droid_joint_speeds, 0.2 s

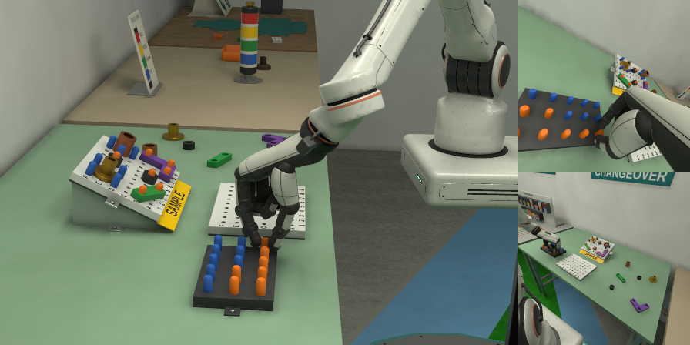R joints -57 40 84 -63 76 91, 522 460 45, -1 -1 -100, 83 -56 0, 1, tips 21 50 176, 25 83 178, 6 62 106, -14 57 94, -30 55 84. Torso joints 470. Camera 595 1799 591, -4 -95 -31, -100 3 3

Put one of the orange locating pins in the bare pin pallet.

[0.00, -0.05, -0.01, 0.00, 0.05, -0.06, 1.00, 0.000, 0.006, -0.002, 0.000, 0.000, 0.000, 0.000, 0.000, 0.000, 0.000, 0.000, 0.000, 0.000, 0.000, 0.000, 0.000]
